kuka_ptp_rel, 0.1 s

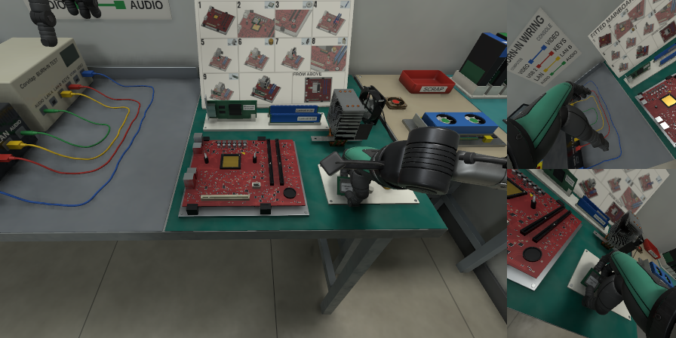R joints 101 67 -101 128 43 -66 75, 506 -198 11, 4 0 -100, 100 -3 4, 9, tips 17 28 106, 18 60 108, 7 44 70, -10 40 62, -21 39 56. L joints 109 52 -59 98 72 -98 40, 571 233 299, 0 0 -100, -100 0 0, 96, tips 15 12 123, 21 -106 124, 4 -106 125, -13 -107 122, -28 -104 102. Torso joints 161. Base. Camera 190 -2 402, 70 -2 -72, -2 -100 1

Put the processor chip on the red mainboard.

R: PTP_REL {A1 0.23, A2 0.12, A3 0.22, A4 0.08, A5 0.41, A6 -0.16, A7 -0.27}
R: GRIP(6.4)
R: SET_middle({middle_x 0.0, middle_y 0.1, middle_z -1.0})
